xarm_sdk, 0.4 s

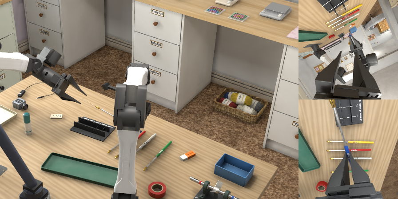R 424 -81 915, 7 14 -99, 99 11 8, 8. L 400 87 969, 8 -93 -35, 77 -16 61, 35. Camera -815 -812 1978, 74 37 -56, 47 -88 3
right.set_servo_cartesian([424.1, -81.2, 914.9, 175.4, -7.3, 96.9])
right.set_gripper_position(86)
left.set_servo_cartesian([399.5, 86.6, 968.5, 119.6, 45.1, 26.7])
left.set_gripper_position(396)

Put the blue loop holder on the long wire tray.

right.set_servo_cartesian([401.9, -73.8, 914.3, 172.5, -6.0, 120.9])
right.set_gripper_position(0)
left.set_servo_cartesian([390.4, 123.9, 977.2, 139.5, 55.7, 55.0])
left.set_gripper_position(466)
